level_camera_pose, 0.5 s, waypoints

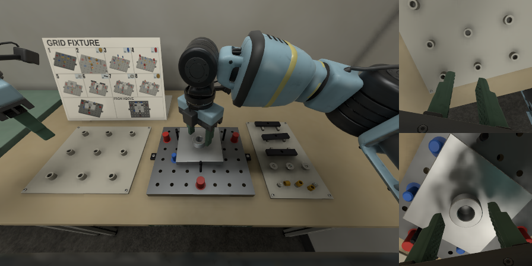R 0 306 264, 0 100 0, 74 0 -67, 58. L -366 226 210, 0 100 0, 86 0 -50, 29. Base. Head 0 48. Camera 385, 0 74 67, 100 0 0
R500576316500600500574500433058 L409556303500600500586500450029 B500500500 E500500

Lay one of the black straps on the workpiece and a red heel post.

R520571314500600499600500506036 E499500
